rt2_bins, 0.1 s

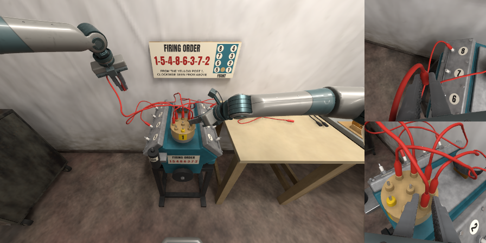R 628 -58 166, 53 52 -67, 70 -71 0, 25. L 764 313 283, 45 3 -89, 38 -91 17, 14. Base. Head 0 40. Camera 141 0 572, 76 0 -65, 0 -100 0

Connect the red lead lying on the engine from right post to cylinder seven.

0 128 128 128 128 128 128 205 129 128 128 128 128 129 255 128 128 128 128 128
